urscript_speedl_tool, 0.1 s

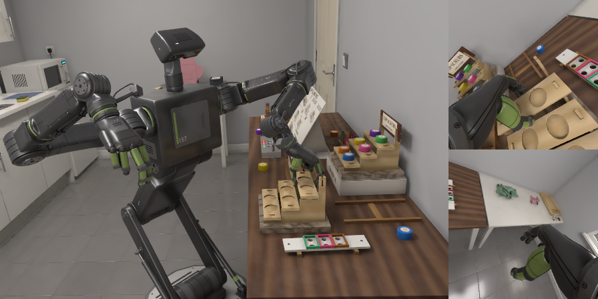R -231 337 778, 0 100 0, 68 0 -74, 67, tips 15 6 124, 24 88 126, 6 88 126, -10 40 66, -21 39 59. L 233 551 1110, 0 100 -1, -100 0 9, 49, tips 16 -12 124, 24 -76 125, 6 -76 126, -10 -43 56, -22 -42 51. Base. Camera 671, -3 35 94, 100 7 0

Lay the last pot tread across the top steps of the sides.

speedl(in_tool([0.000, 0.000, 0.000, 0.00, 0.00, 0.00]), a=5) # right
rq_move(79) # right
set_thumb([0.000, 0.000, 0.000]) # right
set_index([0.000, 0.000, 0.000]) # right
set_middle([0.000, 0.000, 0.000]) # right
set_ring([0.000, 0.000, 0.000]) # right
set_little([0.000, 0.000, 0.000]) # right
speedl(in_tool([-0.001, 0.001, 0.016, 0.00, 0.00, 0.00]), a=5) # left
rq_move(164) # left
set_thumb([0.000, 0.000, 0.000]) # left
set_index([0.000, 0.000, 0.000]) # left
set_middle([0.000, 0.000, 0.000]) # left
set_ring([0.000, 0.000, 0.000]) # left
set_little([0.000, 0.000, 0.000]) # left
set_base([0.000, 0.000, 0.00])
